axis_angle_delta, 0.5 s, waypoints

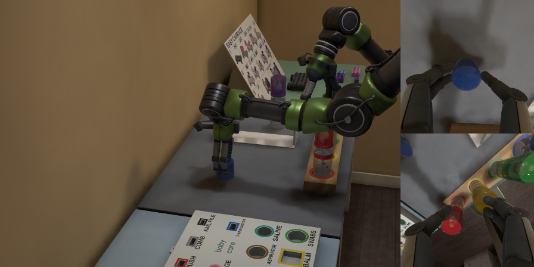R 407 -10 202, -1 -1 -100, -57 -82 1, 57, tips 0 -37 145, 12 37 148, -12 37 148. L 655 74 42, 0 0 -100, 0 -100 0, 48, tips 0 33 146, 12 -32 146, -12 -32 147. Base. Camera 285 1401 831, 28 -85 -45, -96 -29 -5

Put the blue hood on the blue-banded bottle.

right position: 0.0 -7.5 6.8; rotation: 0.23 -0.16 -0.96 7.9; gripper: 5.6; thumb: 0.0 0.0 0.0; index: 0.0 -0.1 0.0; middle: 0.0 -0.1 -0.1
left position: -0.1 0.1 0.0; gripper: 2.9; thumb: 0.0 -0.8 -0.1; index: 0.0 0.6 0.0; middle: 0.0 0.6 -0.1
base: 0.0 0.0 0.0
